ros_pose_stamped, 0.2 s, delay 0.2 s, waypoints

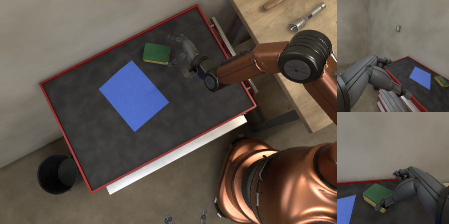R 641 -351 91, 78 11 -62, 27 -95 16, 81, tips 13 -10 103, 18 89 104, 3 90 105, -10 91 102. L 442 140 258, 37 -79 -48, -91 -42 -2, 81, tips 13 10 103, 18 -89 104, 3 -89 105, -11 -90 102. Camera 522 2 1103, 6 -14 -99, -95 -30 -2
right_pose: {position: {x: 0.6410, y: -0.3508, z: 0.0908}, orientation: {x: 0.885, y: 0.157, z: 0.438, w: 0.013}}
right_gripper: {position: 0.0806}
right_thumb: {thumb_x: 0.0126, thumb_y: -0.0104, thumb_z: 0.1033}
right_index: {index_x: 0.0178, index_y: 0.0890, index_z: 0.1043}
right_middle: {middle_x: 0.0034, middle_y: 0.0897, middle_z: 0.1053}
right_ring: {ring_x: -0.0104, ring_y: 0.0906, ring_z: 0.1025}
left_pose: {position: {x: 0.4421, y: 0.1397, z: 0.2581}, orientation: {x: 0.722, y: -0.468, z: 0.433, w: 0.270}}
left_gripper: {position: 0.0806}
left_thumb: {thumb_x: 0.0126, thumb_y: 0.0103, thumb_z: 0.1033}
left_index: {index_x: 0.0178, index_y: -0.0890, index_z: 0.1043}
left_middle: {middle_x: 0.0033, middle_y: -0.0895, middle_z: 0.1053}
left_ring: {ring_x: -0.0106, ring_y: -0.0901, ring_z: 0.1021}

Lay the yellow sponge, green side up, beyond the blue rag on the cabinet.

right_pose: {position: {x: 0.6567, y: -0.3496, z: 0.0833}, orientation: {x: 0.884, y: 0.163, z: 0.438, w: 0.009}}
right_thumb: {thumb_x: 0.0125, thumb_y: -0.0103, thumb_z: 0.1033}
right_middle: {middle_x: 0.0033, middle_y: 0.0896, middle_z: 0.1053}
left_pose: {position: {x: 0.4418, y: 0.1399, z: 0.2584}, orientation: {x: 0.722, y: -0.468, z: 0.433, w: 0.270}}
